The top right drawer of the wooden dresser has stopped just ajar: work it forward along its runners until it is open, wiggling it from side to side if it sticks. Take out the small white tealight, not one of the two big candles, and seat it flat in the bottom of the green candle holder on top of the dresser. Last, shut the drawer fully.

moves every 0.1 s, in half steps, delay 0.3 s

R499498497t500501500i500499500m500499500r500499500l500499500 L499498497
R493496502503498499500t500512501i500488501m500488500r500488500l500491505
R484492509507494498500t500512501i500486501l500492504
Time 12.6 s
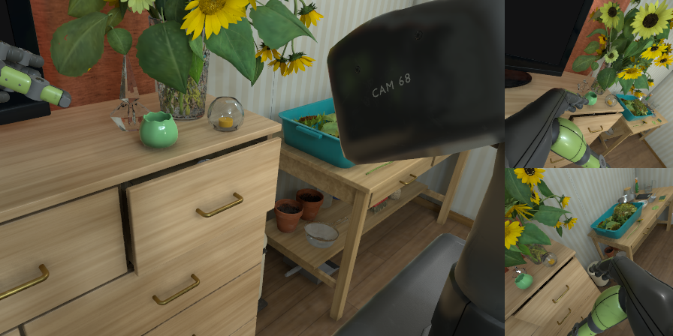C527 R574539397419556518529513595096t515488623i521606624m504606625r487607622l472604602e651569351 L447528349572542555559503419096t515512623i521394624m504394625r487393622l472396602e418581276

R467484523514488496500t500514501i500487500m500488500r500489500
R451476534518482496500t500511500i500495500m500489500r500489500l501490503
R439474543523478495500t500510501i500496501m500497500r500493500l500495502 L498500499
R432476547527476494500t500504500i500496500m500496500l500497501
R427478547529476495500t500509500i500494500r500498500
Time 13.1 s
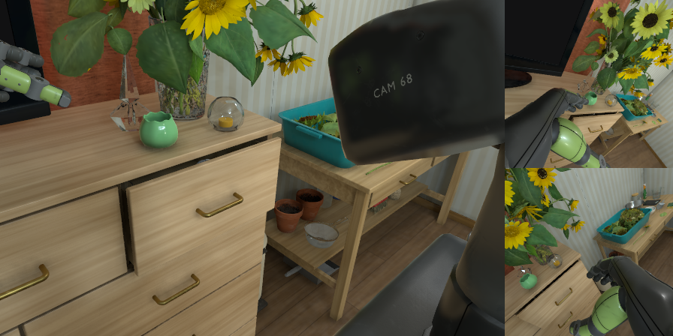C527 R570537400419556516523505597074t515503625i521590625m504593625r488593622l473593608e650568355 L447528348572542555559503419096t515512623i521394624m504394625r487393622l472396602e418581276

R426482545528476497500t501521497i500489499m500494499
R426488545528476497500t500503500i500497500m500498500
R424492544528476499500t500491500i500503500
R422496544530476499500
R422502544531478502500
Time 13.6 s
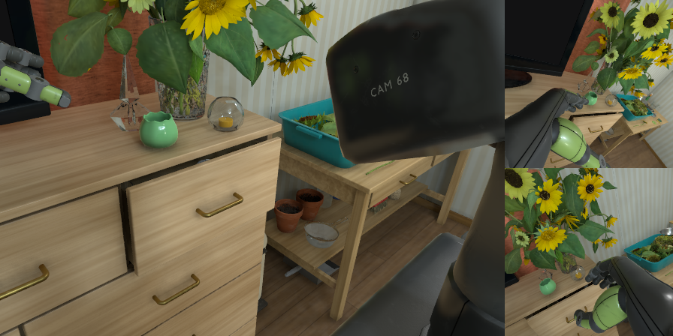C527 R551532413419557512500480598046t516522624i521580625m504585625r488586622l473588609e641566374 L447529349572542555559503419096t515512623i521394624m504394625r487393622l472396602e418581276

R422512545530478504500
R423520546532480506500
R425530547534482507500
R427542549533486509500
R430554551533488509500
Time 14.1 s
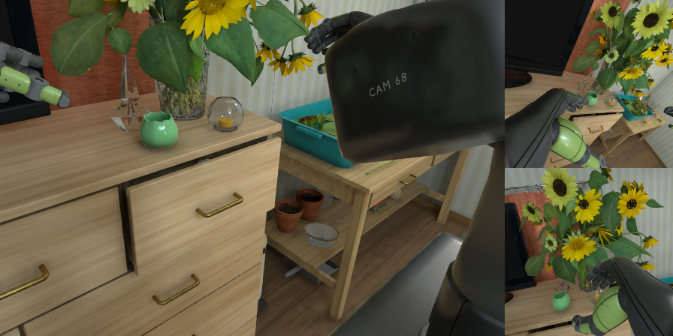C527 R530533427417555509479454586062t515509624i521585625m504586625r488586622l473588609e631570388 L447529349572542555559503419096t515512623i521394624m504394625r487393622l472396602e418581276

R435566550533492509500
R447570544530496510500
R461572535527500509500
R471572530525502508500
R477574524523504508500
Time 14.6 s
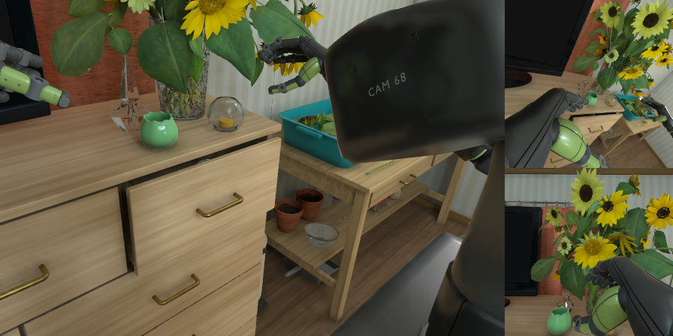C527 R511548442412546515474429566062t515509624i521585625m504586625r488586622l473588609e624575395 L447529349572542555559503419096t515512623i521394624m504394625r487393622l472396602e418581276

R484576522520508504500
R490584522520510503500
R494596519522514503500
R500606513523516501500
R506610506522516499500
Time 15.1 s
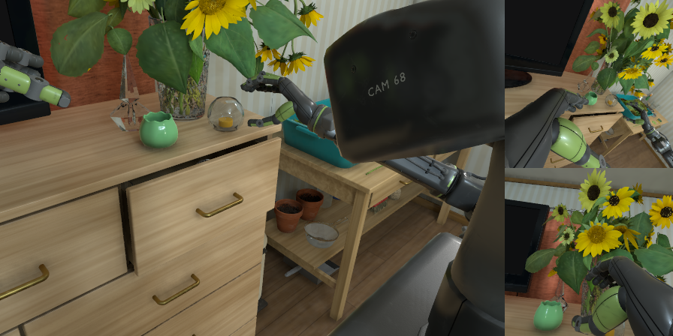C527 R503568450410537525480416549062t515509624i521585625m504586625r488586622l473588609e617592397 L447529349572542555559503419096t515512623i521394624m504394625r487393622l472396602e418581276

R510610501520518496500
R513610494518518496500
R518610485519518494500
R522606480518518491500
R525602475516518491500
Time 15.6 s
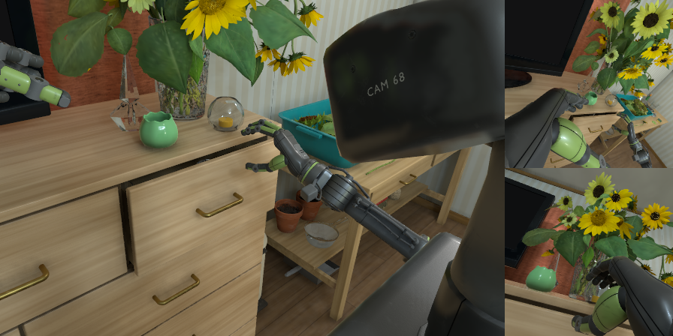C527 R504596453416530544485407534062t515509624i521585625m504586625r488586622l473588609e607625383 L447529349572542555559503419096t515512623i521394624m504394625r487393622l472396602e418581276

R527596471516516491500
R524582472514514490500
R517556480509510492500
R510532489506506496500
R504512495
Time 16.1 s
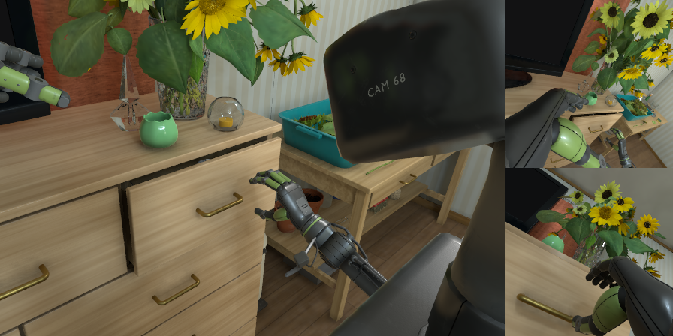C527 R511625448426528562481404521062t515509624i521585625m504586625r488586622l473588609e598645358 L447529349572542555559503419096t515512623i521394624m504394625r487393622l472396602e418581276

hold
hold
hold
hold
hold
R501496496
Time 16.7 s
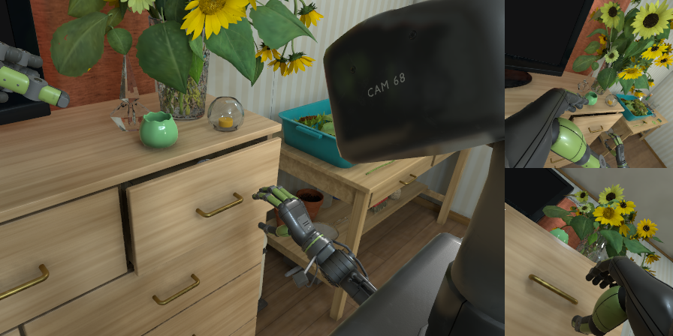C527 R513631446430528565479404518062t515509624i521585625m504586625r488586622l473588609e595648351 L447529349572542555559503419096t515512623i521394624m504394625r487393622l472396602e418581276

R501494496
hold
R503498499
hold
R501498498t500505500i500495500m500495500r500495500l500497500
R491500497l500496500
R477502494t500505500i500495500m500495500r500495500l500496500
R456506494t500504500i500495500m500495500r500495500l500497500
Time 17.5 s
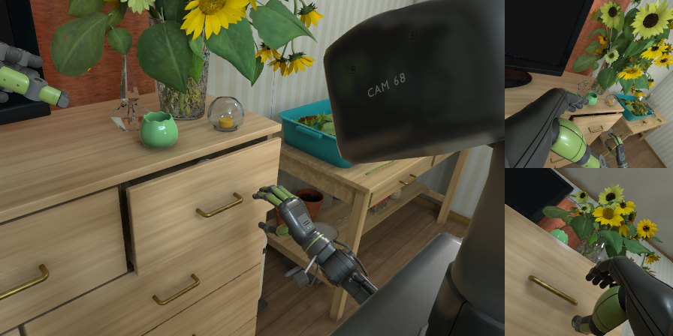C527 R513630446429528565479404518062t515509624i521585625m504585625r488586622l473588609e596648350 L447529349572542555559503419096t515512623i521394624m504394625r487393622l472396602e418581276

R439508492499500502500t500504500i500495500m500495500r500495500l500497500
R434510495t500504500i500495500m500495500r500495500l500497500
R439508501t500504500i500495500m500495500r500495500l500497500
R450506511t500504500i500495500m500495500r500495500l500497500
R461504521t500504500i500495500m500495500r500495500l500497500
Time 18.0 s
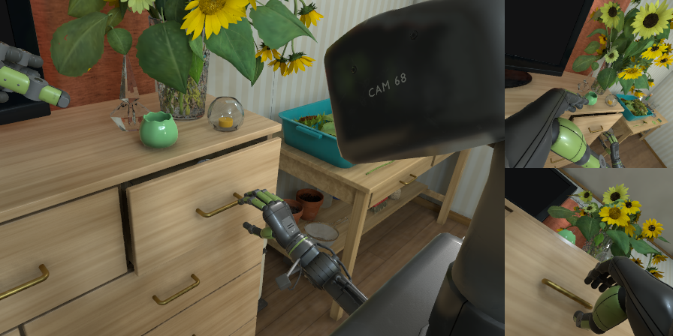C527 R502632445429527565480404519046t515516624i521576625m504577625r488577622l473581610e588650351 L447529349572542555559503419096t515512623i521394624m504394625r487393622l472396602e418581276

R470502528t500504500i500495500m500495500r500495500l500497500
R474502527t500504500i500495500m500495500r500495500l500497500
R480500521t500504500i500495500m500495500r500495500l500497500
R487498513t499504500i500495500m500495500r500495500l500497500
R496498505t499505500i500494500m500495500r500495500l500496500
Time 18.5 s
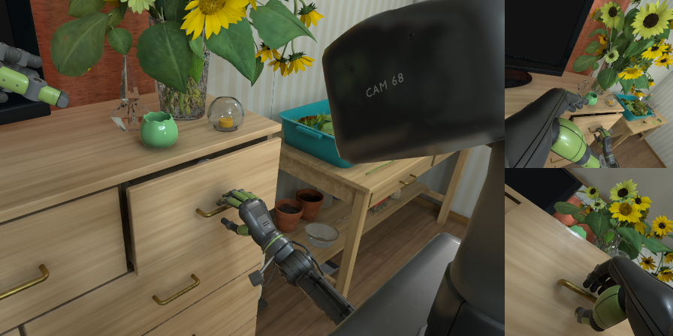C527 R490634450429527565480404519032t515522624i521568626m504569625r488569622l473577610e576650355 L447529349572542555559503419096t515512623i521394624m504394625r487393622l472396602e418581276

Rt500505500i500494500m500495500r500494500l500496500
R503498499t500505500i500494500m500495500r500494500l500496500
Rt500505500i500494500m500495500r500494500l500495500
Rt500505500i500494500m500494500r500494500l500495500
Rt500505500i500494500m500494500r500494500l500494500
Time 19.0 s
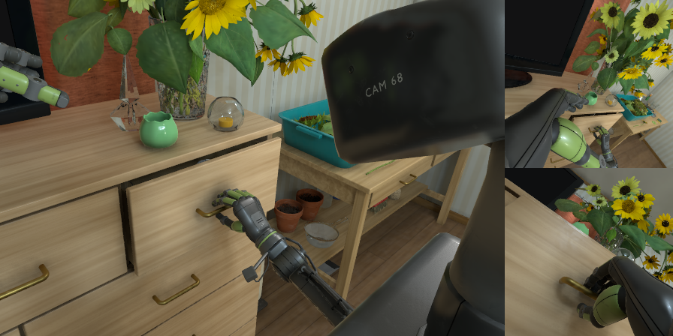C527 R488635453429527565480404519017t515529625i521560626m504561626r488561622l473571610e572649358 L447529349572542555559503419096t515512623i521394624m504394625r487393622l472396602e418581276

Rt500505500i500495500m500494500r500495500l500494500
Rt500505500i500498500l500494500
Rt500505500i500498499l500494500
Rt500505500l500494500
Rt500503499i500493498m500499499r500496500l500491500
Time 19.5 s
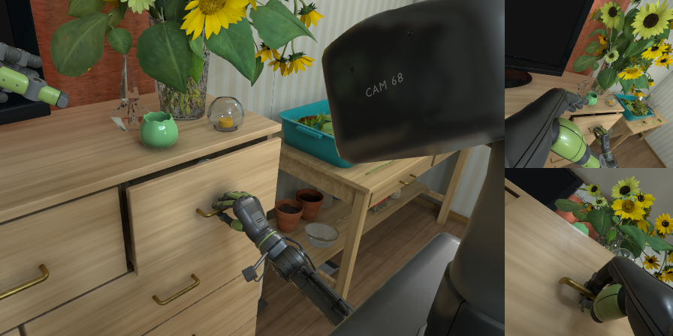C527 R488634453429527565480404519002t515536625i521554627m504552626r488552622l472562610e572649358 L447529349572542555559503419096t515512623i521394624m504394625r487393622l472396602e418581276

Rt501514495i499487496m500496498l500491499
Rt503526487i498481492m500493496l501496499
Rt504533482i497478490m501491495l503495498
Rm501493496
Rt504529484l502495498
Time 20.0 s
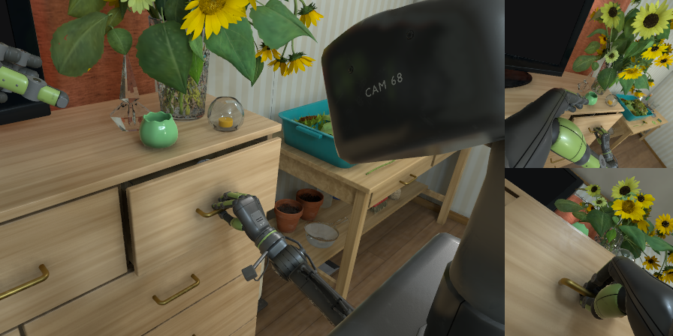C527 R488634453429527566480404519000t515541624i522551626m504549624r488548622l471554610e572649358 L447529349572542555559503419096t515512623i521394624m504394625r487393622l472396602e418581276

Ri497478489
hold
Rt504530484i497479490l501497499
R509498491
R518498483
R531498470
R544498456
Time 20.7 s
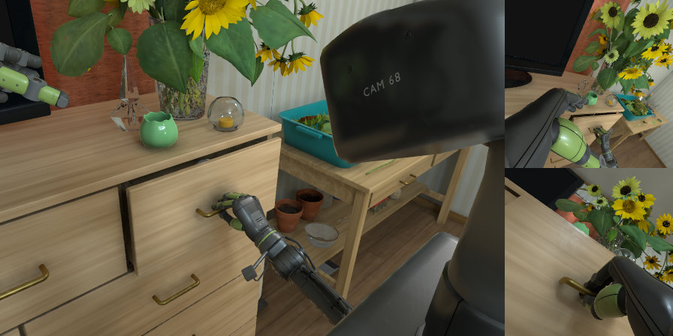C527 R488634453429527565480404518000t515543623i522551626m505546623r488547622l472554610e572649358 L447529349572542555559503419096t515512623i521394624m504394625r487393622l472396602e418581276

R558498439
R570498431
R574498426
R575498426
R576498424500502500500
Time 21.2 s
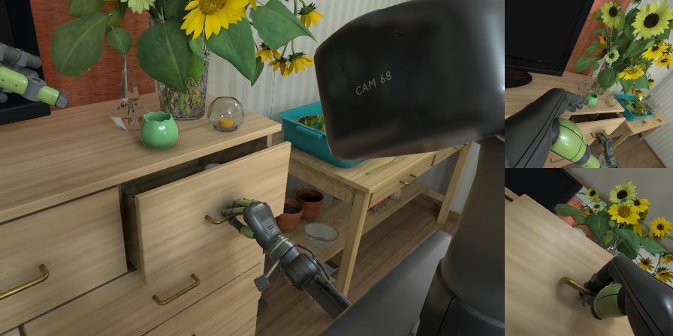C527 R495635445429528565480404519000t516543623i522552626m505546623r488547622l472555610e579651352 L447529349572542555559503419096t515512623i521394624m504394625r487393622l472396602e417581275

R576498424
R578498425
R578498425
R575498426
R572498429
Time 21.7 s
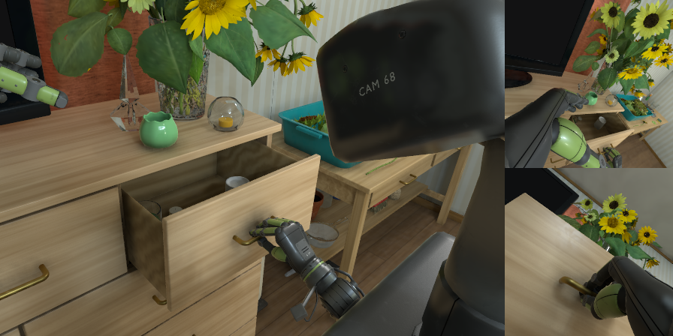C527 R512635426430528565479404519000t516543623i522552626m505546623r488547622l472555610e596650333 L446529349572542555559503419096t515512623i521394624m504394625r487393622l472396602e418581275

R565498437
R559496444
R549496455
R539496467
R528498478
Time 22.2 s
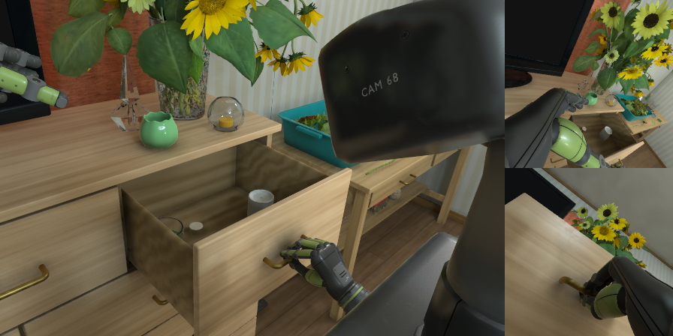C527 R527635410429528565479404519000t516543623i522552626m505546623r488547622l472555610e608643314 L447529349572542555559503419096t515512623i521394624m504394625r487393622l472396602e418581276

R520496484
R516496489500502500500
hold
hold
Rt503524488i497482492m500496498l501496499
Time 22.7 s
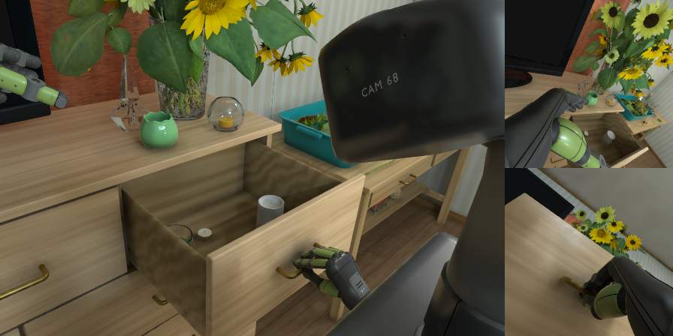C527 R532635404429528565479404519000t516543623i522552626m505546623r488547622l472555610e612639306 L446529349572542555559503419096t515512623i521394624m504394625r487393622l472396602e418581276

R515498492t501510496i499493497m500498499l500499500
R516498491t500499500i499501500m500501500r500501500l500501500
Rt499497500i499503500m500503500r500503500l500502500
R511496491t500496500i500505500m500505500r500504500l501503500
R509498492t499484500i500516499m500516501r500522500l499516499
R508498494t499468500i499529498m500527500r499535498l501527497
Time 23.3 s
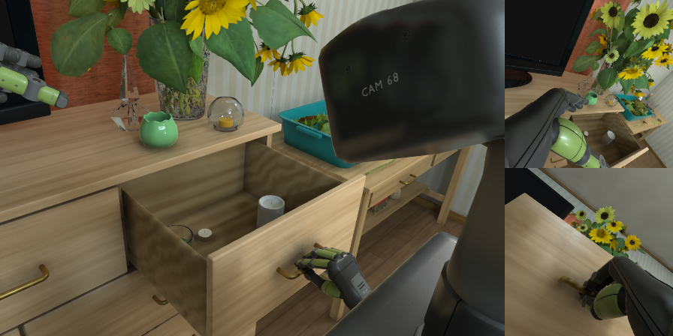C527 R533635403429528565479404519000t516541623i522554626m505547623r487549623l472558611e612638305 L447529349572542555559503419096t515512623i521394624m504394625r487393622l472396602e418581276

R508498494t499476500i499521499m500532498r501525497l500520498
R510496489t500489500m500518500r501511498
R516494482i500501500m499504501r501499500 L502498501
R524484472503500503500i500499500r500498501l500499500
R529470463506500506500
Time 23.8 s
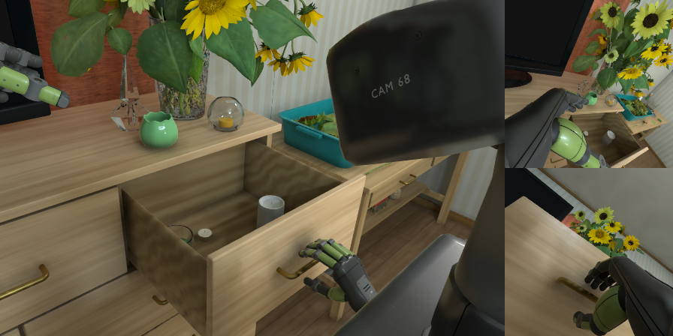C527 R536634402430528565480404519053t515513624i521580625m505581624r487582621l473583609e613637304 L447529348572542555559503419096t515512623i521394624m504394625r487393622l472396602e418581276

R517444468513500511500
R501420477518500515500m500499500
R487404487523500518500
R476398496525500521500
R469398504525500521500
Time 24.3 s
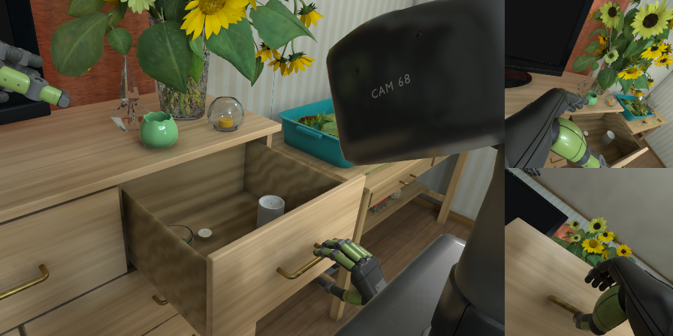C527 R540625394428519567485402512051t515514624i521579625m504580625r488580622l473582609e614632296 L447528348572542555559503419096t515512623i521394624m504394625r487393622l472396602e418581276

R464400513521500518500
R458404524520502511500
R451412534517502506500
R444426549509504497500
R438440559502506488500
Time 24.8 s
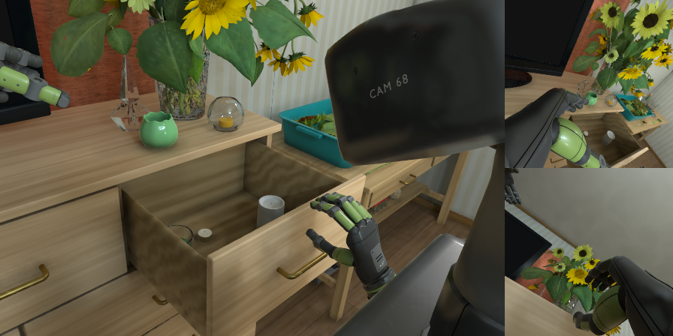C527 R532597395427493568502400492051t515514624i521579625m504579625r488580622l473582609e606640302 L447528348572542555559503419096t515512623i521394624m504394625r487393622l472396602e418581276

R439458562495506477500
R441476563491506472500
R447492556485506468500
R454504548484506465500
R461510542484504465500e534436625 L501498496
